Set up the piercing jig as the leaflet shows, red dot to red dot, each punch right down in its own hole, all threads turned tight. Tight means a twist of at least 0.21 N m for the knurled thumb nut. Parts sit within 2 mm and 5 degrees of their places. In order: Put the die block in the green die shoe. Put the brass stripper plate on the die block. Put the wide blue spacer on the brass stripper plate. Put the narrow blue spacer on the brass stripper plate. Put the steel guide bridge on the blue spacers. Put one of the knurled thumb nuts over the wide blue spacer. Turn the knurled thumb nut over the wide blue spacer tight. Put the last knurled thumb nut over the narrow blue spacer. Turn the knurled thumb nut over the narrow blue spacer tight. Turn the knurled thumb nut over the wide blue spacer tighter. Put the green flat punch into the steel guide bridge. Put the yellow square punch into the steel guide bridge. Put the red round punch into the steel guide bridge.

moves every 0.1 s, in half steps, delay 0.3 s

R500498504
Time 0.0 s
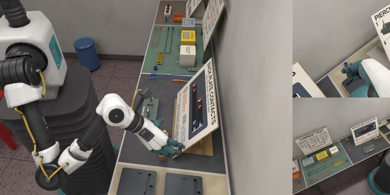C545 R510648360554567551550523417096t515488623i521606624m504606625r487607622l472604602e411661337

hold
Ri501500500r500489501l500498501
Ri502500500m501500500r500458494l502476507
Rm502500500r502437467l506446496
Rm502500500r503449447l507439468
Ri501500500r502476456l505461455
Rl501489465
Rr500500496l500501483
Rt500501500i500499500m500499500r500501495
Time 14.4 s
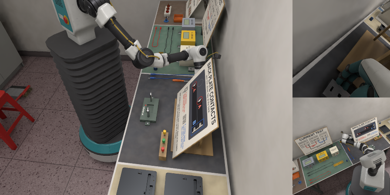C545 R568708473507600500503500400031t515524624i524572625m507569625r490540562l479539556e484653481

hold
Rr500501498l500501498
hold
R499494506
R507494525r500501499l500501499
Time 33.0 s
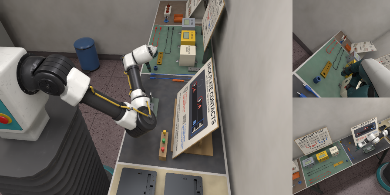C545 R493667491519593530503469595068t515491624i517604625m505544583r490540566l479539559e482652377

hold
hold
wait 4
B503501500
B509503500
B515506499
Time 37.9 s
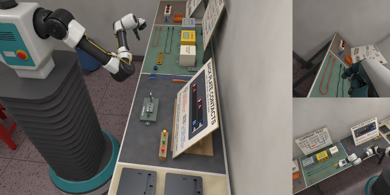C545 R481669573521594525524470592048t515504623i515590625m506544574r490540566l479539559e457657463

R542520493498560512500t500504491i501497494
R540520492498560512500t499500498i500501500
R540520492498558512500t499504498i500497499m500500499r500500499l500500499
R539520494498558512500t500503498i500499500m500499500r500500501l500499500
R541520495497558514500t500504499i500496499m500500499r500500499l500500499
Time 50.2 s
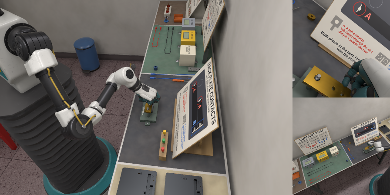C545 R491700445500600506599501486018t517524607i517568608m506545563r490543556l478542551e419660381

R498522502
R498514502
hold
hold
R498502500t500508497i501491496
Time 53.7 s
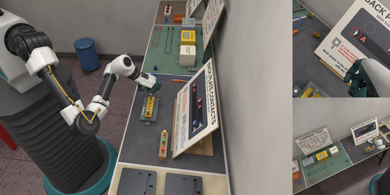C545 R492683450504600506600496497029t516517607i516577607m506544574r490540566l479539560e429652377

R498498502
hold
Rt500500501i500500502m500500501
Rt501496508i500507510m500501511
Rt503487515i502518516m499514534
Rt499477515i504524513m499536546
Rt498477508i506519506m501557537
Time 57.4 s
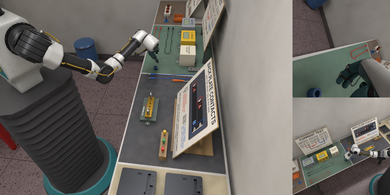C545 R502697536537592514464500593042t515518624i524575625m507575625r490540566l479539559e434654459

hold
R496496498
hold
R496504500
R492518498
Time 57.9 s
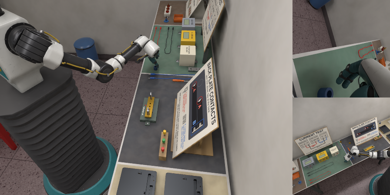C545 R502704536537592514464500593043t515518624i524575625m507575625r490540566l479539559e433654459

R490528498500500498500
R492532498
R496522500
R498508500
hold
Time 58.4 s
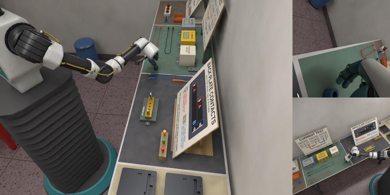C545 R501708536538592514464500593043t515518624i524575625m507575625r490540566l479539559e432655459

hold
hold
R498496498
R496496496
R496496494
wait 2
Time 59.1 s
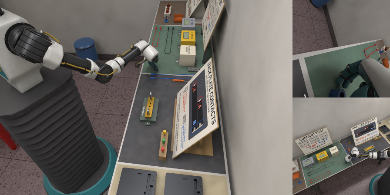C545 R501711536538592514464500593042t515518624i524575625m507575625r490540566l479539559e432655459

hold
Rt500505500i500495500m499495500
hold
Ri500495500m500495500
Rt500504500i500495500m500495500
Ri500495500m500495500
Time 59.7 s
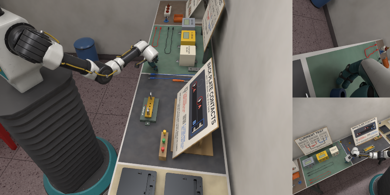C545 R501711536538592514464500593036t515521624i524572625m506572625r490540566l479539559e432656459

Rt500503500i500495500m500495500
Rt500504500i500495500m500495500
Ri500495500m500495500
Rt500504500i500494500m500494500
Rt500499500i500494500m500499500
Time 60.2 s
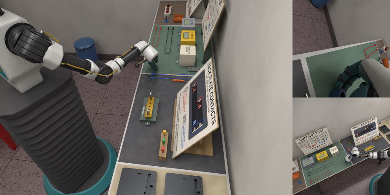C545 R501711536538592514464500593023t515526624i524564626m506564626r490540566l479539559e432656459

Ri500494500
Rt500504499i500498499m500497498
Rt501512498i499497499m500494498r500501498l500501499
Rt501517496i499495498m500492497r500500497l501500497
R498494500t501516496i499494498r500500497l501500497
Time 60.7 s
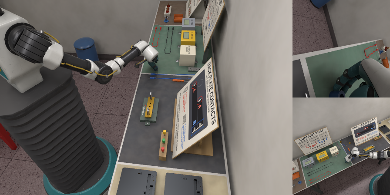C545 R501711536538592514464500593020t515525624i524558626m506562625r490540566l479539559e432656459

R498484500m499491497r500500497l501500497
R498472500t500511497i499495498m499493497r500500497l500500497
R498460500r500500497
R496458498r500500497l500500498
R496472498m500493498r500501497l500501498
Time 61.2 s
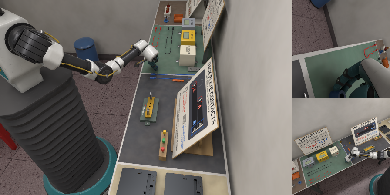C545 R501708536538592514464500593017t516528624i524558625m506561626r490540561l479539555e432656458

hold
R498496500t501513497r500501498l500501498
Rt501515496i499494498m500492496r500501499
Rt501516496m500491496r500501499l500501499
hold
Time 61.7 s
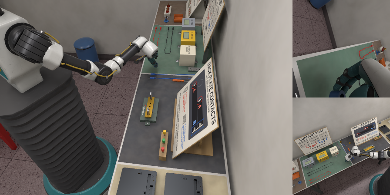C545 R501703535538592514464500593017t515528624i524558625m506561626r490541558l479540552e432656458

R498478500r499501499l500501499
R498452500r499501499
R494426496502500500500
R486412490502498502500
R469420477504498506500
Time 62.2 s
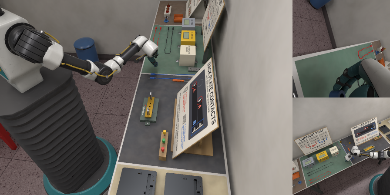C545 R501699536538592514464500593017t516528624i524558625m507561626r490542556l478542551e432656458

R451440462506496510500
R434460444508496512500
R424472434508496514500
R416482433508496514500
R416484435506496512500
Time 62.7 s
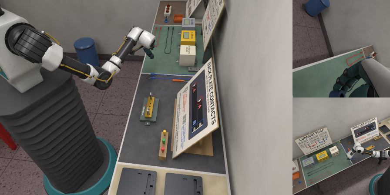C545 R492682528533592520462493592017t516528624i524558625m507561626r490542556l478542551e431662449

R428488444504496510500
R447492460502498508500
R469494477
R486496492
hold
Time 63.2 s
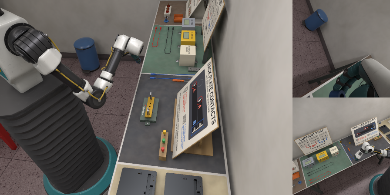C545 R473679513524594526461485591017t516528624i524558625m507561626r490542556l478542551e424669428

R498498502
hold
B498497496
B494491487
B490483476
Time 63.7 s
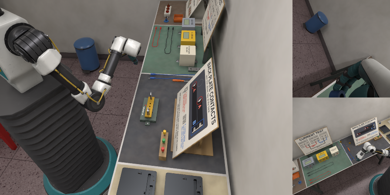C545 R472679512523594526461485591017t516528624i524558625m507561626r490542556l478542551e424670426

B485476467
B481470459
B479467455
B478467454
B479469456
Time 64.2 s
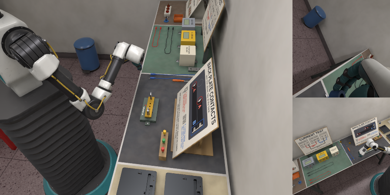C545 R481679490525594523470485594017t516528624i524558625m507561626r490542556l478542551e425670408

B482473461
B486478469
B491485480
B496493490
hold
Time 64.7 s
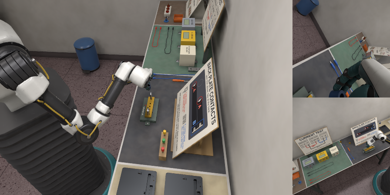C545 R490678452528594520484484597017t516528624i524558625m507561626r490542556l478542551e423670381

hold
hold
hold
hold
hold
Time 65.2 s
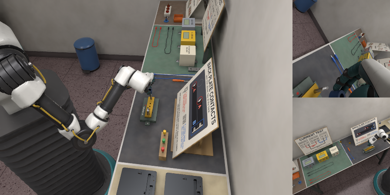C545 R491678449529594519486485598017t516528624i524558625m507561626r490542556l478542551e423670378

hold
hold
R493504483494504495500
R488512460491510490500
R481522437485514484500t500515496m499490496r500501500
